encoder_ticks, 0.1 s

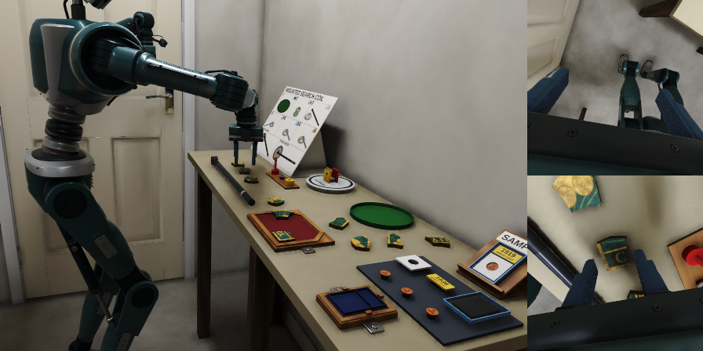R joints 75 44 -89 95 -102 82 -6, 478 -207 40, 0 0 -100, 84 -54 0, 47. L joints 110 72 -83 129 -69 106 -120, 317 281 277, 1 1 -100, 0 -100 -1, 110. Torso joints 430. Base. Camera -241 -1322 392, 56 78 -29, 82 -57 5
2901,2545,1038,3130,890,2979,1985,47,3298,2872,1104,3516,1261,3252,681,110,430,0,0,2048

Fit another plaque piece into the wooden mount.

2898,2547,1037,3132,887,2975,1987,47,3298,2872,1104,3516,1261,3253,681,110,430,0,0,2048
